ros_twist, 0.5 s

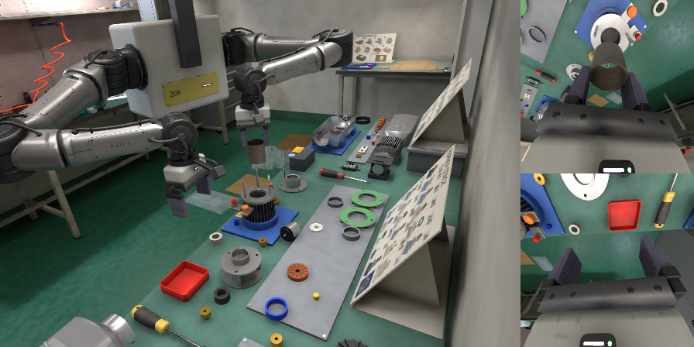R 401 -250 233, 0 0 -100, 38 -92 0, 94. L 342 23 281, 0 0 -100, -69 -72 0, 51. Base. Camera 1029 -589 637, -66 60 -45, 70 71 -8

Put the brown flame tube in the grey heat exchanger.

right_twist: {linear: {x: 0.000, y: 0.000, z: 0.000}, angular: {x: 0.00, y: 0.00, z: 0.00}}
right_gripper: {position: 0.094}
left_twist: {linear: {x: -0.012, y: 0.000, z: -0.173}, angular: {x: 0.00, y: 0.00, z: -0.02}}
left_gripper: {position: 0.041}
cmd_vel: {linear: {x: 0.000, y: 0.000}, angular: {z: 0.000}}
